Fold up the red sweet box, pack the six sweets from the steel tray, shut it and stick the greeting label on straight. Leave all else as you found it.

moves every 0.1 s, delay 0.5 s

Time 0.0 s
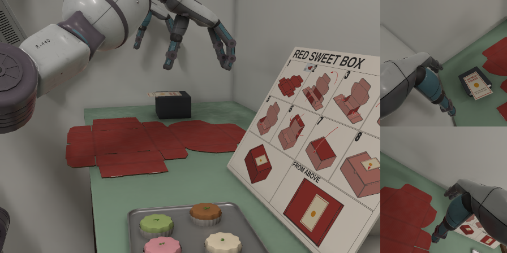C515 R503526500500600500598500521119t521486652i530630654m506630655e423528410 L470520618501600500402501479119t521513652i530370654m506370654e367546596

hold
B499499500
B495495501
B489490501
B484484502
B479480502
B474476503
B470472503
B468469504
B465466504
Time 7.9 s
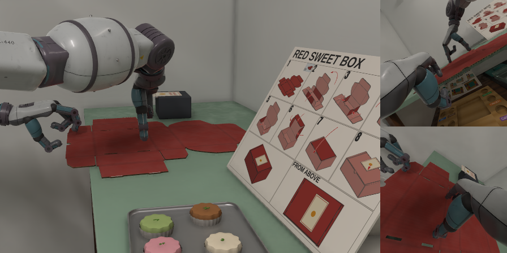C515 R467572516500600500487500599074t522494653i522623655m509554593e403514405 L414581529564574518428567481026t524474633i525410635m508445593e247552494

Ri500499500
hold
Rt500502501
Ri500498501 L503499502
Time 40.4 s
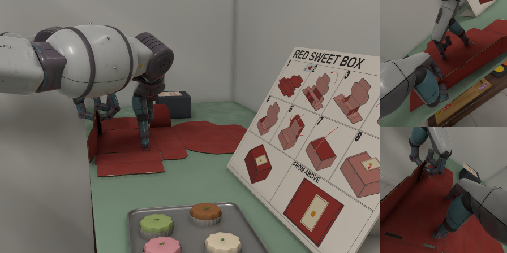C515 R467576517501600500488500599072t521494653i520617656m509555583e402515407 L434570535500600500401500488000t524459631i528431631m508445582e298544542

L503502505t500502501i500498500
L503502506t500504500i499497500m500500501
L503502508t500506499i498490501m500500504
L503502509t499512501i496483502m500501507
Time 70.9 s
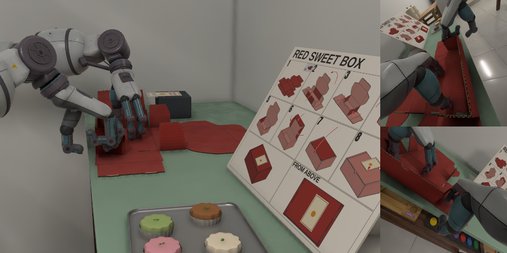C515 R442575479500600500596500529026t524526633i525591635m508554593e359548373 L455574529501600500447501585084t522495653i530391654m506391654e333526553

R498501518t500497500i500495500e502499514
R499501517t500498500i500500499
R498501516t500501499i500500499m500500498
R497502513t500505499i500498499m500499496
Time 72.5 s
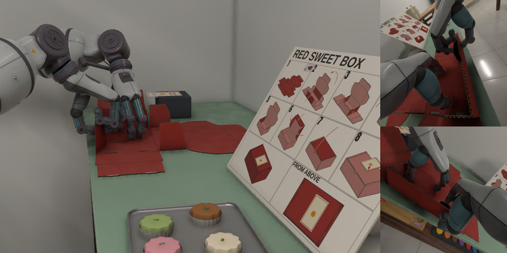C515 R442571498500600500596500529009t524536632i527576633m508554583e371543387 L455574529501600500447501585084t522495653i530391654m506391654e333526553

R504502501t500501500i500501501m500500501
R505502500t500499501i500503502
R506502499t500498500i500504501
R506503498
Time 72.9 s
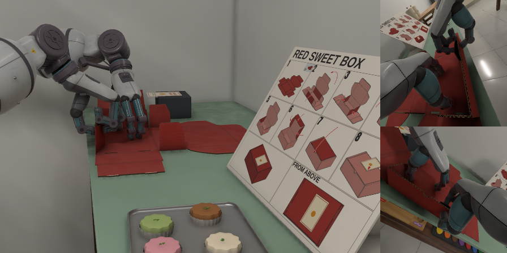C515 R442571498500600500596500529007t524537632i528573633m508556580e371543387 L455574529501600500447501585084t522495653i530391654m506391654e333526553

R507503497t499498500i499502500
R507503496t498497500i499504500
R508502494t498493500i498510500m500499504
R508502493t498490499i498515500m500499508
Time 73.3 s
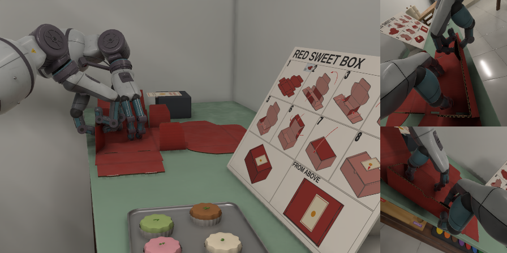C515 R442570498500600500596499529008t525537633i528574634m508556580e371543387 L455574529501600500447501585084t522495653i530391654m506391654e333526553

R508502491t498490500i498516500m500499509
R507503489t499494500i499506501m500500507
R506503487t500501500i500499501m500500505
R505502486t501504500
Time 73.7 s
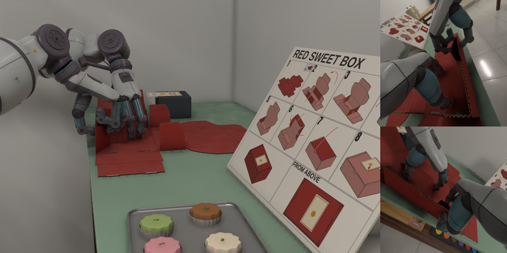C515 R443571496500600500596500529015t525532633i527578634m508556580e371543386 L455574529501600500447501585084t522495653i530391654m506391654e333526553

R504500484t501507499i501496499m500500498
R503497483t501508499i501494499m500499496
R501487486t500506499e504497487
R500475491t499498501i499502501m500500503e508495492
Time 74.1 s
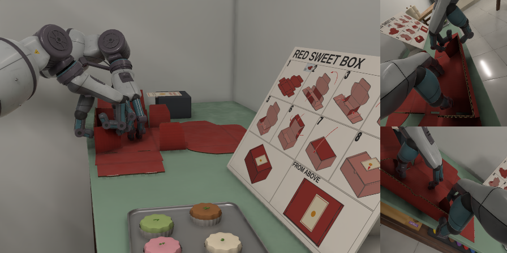C515 R446571492500600500596500529033t523521633i524593634m508554591e372542383 L455574529501600500447501585084t522495653i530391654m506391654e333526553

R500464495e511493498
R500463497t500496501e512493503
R501477499
hold
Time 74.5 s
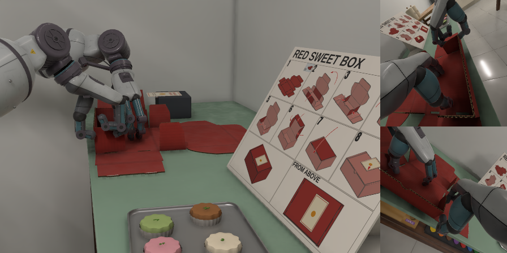C515 R447569485500600500596500529021t525529632i525587634m508554589e371543377 L455574529501600500447501585084t522495653i530391654m506391654e333526553

hold
hold
R500487501500499501500
R499474502500497501500t500502500i500498500
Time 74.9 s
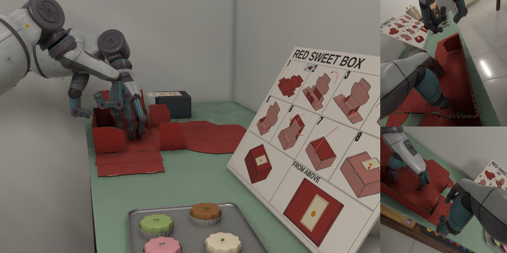C515 R446554482501600501596499529026t524526633i525590635m508554593e375540375 L455574529501600500447501585084t522495653i530391654m506391654e333525553

R503474503500493500500t500505500i501495500
R508487504499489500500t500505500
R515497506500485501500t500504500i501496500
R519503507500483501500i500498500
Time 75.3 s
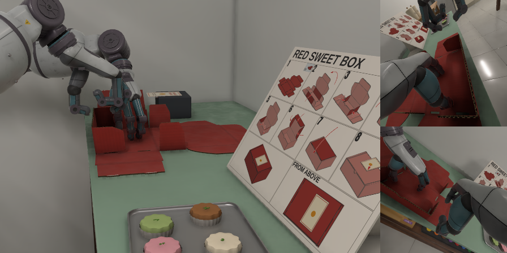C515 R446554482500600500596500529026t524526633i525590635m508554593e375540376 L455574529501600500447501585084t522495653i530391654m506391654e333526553

R520507507500482501500t500502500
R520508508501481501500t500499500i500499500
R520508508501481500500t500501499i501496499m500500497
R521508508501482500500t500499499i500500501m500501500
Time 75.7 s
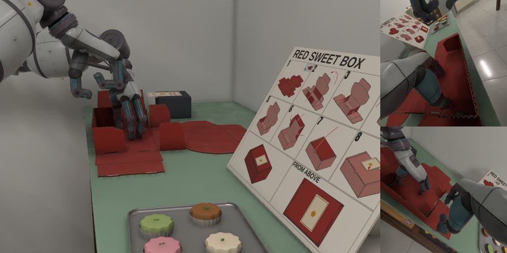C515 R447544483501600500591500541020t524530634i526586635m508554593e380537376 L455574529501600500447501585084t522495653i530391654m506391654e333526553

R520508508501482501500t500501500i500501500m500500501
R521508508501481501500
R521507508501481500500
R522507508501481500500
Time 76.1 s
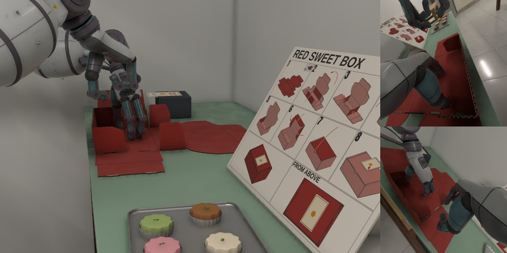C515 R455546486500600499576500565017t524531634i526584635m508554593e387532374 L455574529501600500447501585084t522495653i530391654m506391654e333526553

R522507508500482501500
R523506508500482501500
R524506508501481501500
R525505508501481501500
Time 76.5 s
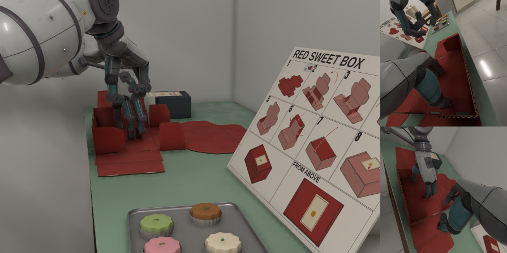C515 R463549489500600499555501583016t524532633i526584635m508554593e394526373 L455574529501600500447501585084t522495653i530391654m506391654e333526553

R524505508500482500500
R524505509500482500500
R524506509500482500500
R523506508500483500500
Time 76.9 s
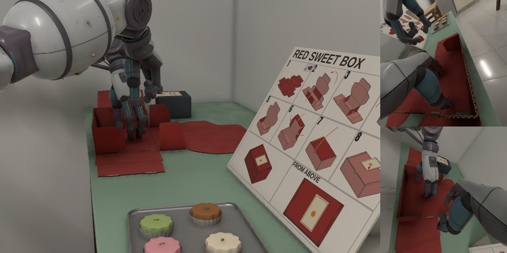C515 R472550492500600499530501595016t524533633i526584635m508554593e401518377 L455574529501600500447501585084t522495653i530391654m506391654e333526553

R522511507500485500500
R520518506500488500500
R515525505500492500500
R511528504499496500500
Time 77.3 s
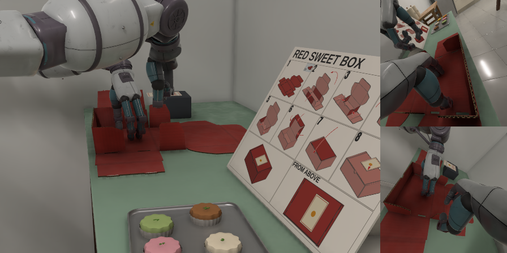C515 R481552496500600500503500600016t524533633i526584635m508554593e408510387 L455574529501600500447501585084t522495653i530391654m506391654e333526553

R507529502
R504527502
R503518501
R502507501500500499500
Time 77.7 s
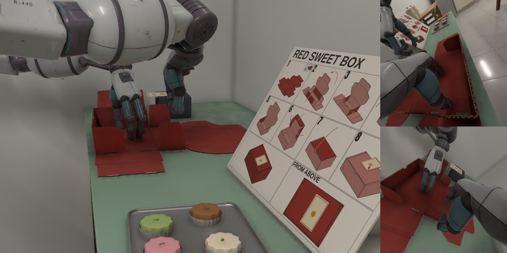C515 R490557498499600500482499598016t524533633i526584635m508554593e414500401 L455574529501600500447501585084t522495653i530391654m506391654e333526553

hold
Rt500502500i500499500
Rt500505500i500496501
hold
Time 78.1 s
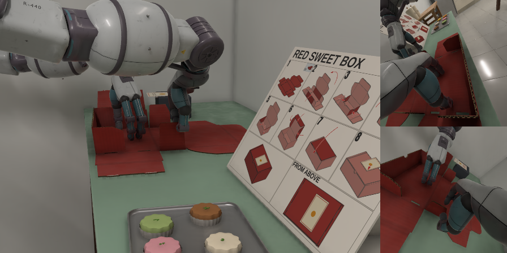C515 R492568499499600500480500598016t524533633i526584635m508554593e413497410 L455574529501600500447501585084t522495653i530391654m506391654e333526553

Ri500495500
Ri501494500
Rt500501500i501495500
Rt500502500i501495500
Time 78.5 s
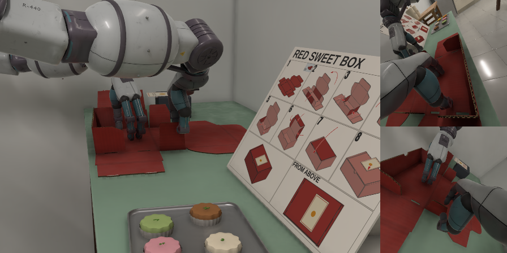C515 R492569499500600500480500598015t525534633i526583635m508554593e413498410 L455574529501600500447501585084t522495653i530391654m506391654e333526553

Rt499503500i500495500
Rt499504500i500495500
Rt500504500i501495500
Rt500504500i501495500
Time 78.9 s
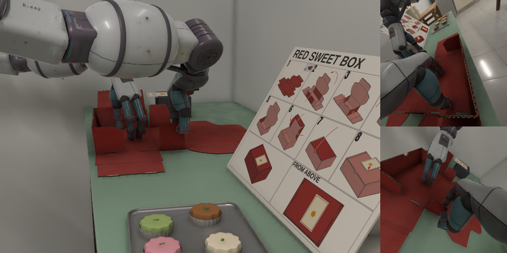C515 R492569499500600500480500598007t525538633i527576636m508554593e413498410 L455574529501600500447501585084t522495653i530391654m506391654e333526553

Rt500504500i500495500
Rt500505500i500497500
Rt500501500
Rt501501498i501498498m500500499
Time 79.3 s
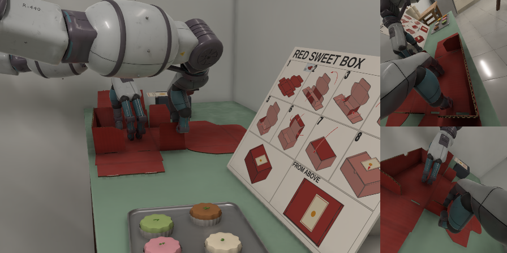C515 R492569499500600500480500598001t524541634i527570636m508554593e413498410 L455574529501600500447501585084t522495653i530391654m506391654e333526553

Rt501503497i501495497m500500497
Rt501505497i501494496m500499496
Ri501495497m500500496
Rt500505498m500500496
